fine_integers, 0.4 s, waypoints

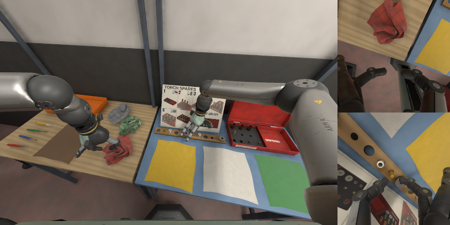R 568 -163 70, -8 8 -99, -68 73 11, 23, tips 0 -21 145, 23 102 129, 0 19 146, -23 102 129. L 366 269 212, 0 1 -100, 10 -100 -1, 28, tips 0 24 129, 23 -102 129, 0 -22 130, -23 -103 129. Base. Head 0 45. Camera 137 1 668, 70 0 -71, 0 -100 0
56802,-16301,6967,11331,-28784,-1629,2288,0,-2120,14470,2303,10236,12911,0,1938,14615,-2303,10243,12920,36556,26910,21222,-31310,-1501,-19,2817,0,2382,12884,2303,-10219,12943,0,-2205,13031,-2303,-10265,12903,0,0,0,2,7855

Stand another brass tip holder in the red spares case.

56926,-16393,4674,11329,-28784,-1627,2328,0,-2122,14464,2303,10189,12971,0,1949,14610,-2303,10197,12970,36566,26888,21229,-31303,-1501,-19,2816,0,2408,12921,2303,-10209,12957,0,-2214,13022,-2303,-10271,12896,0,1,0,2,7852
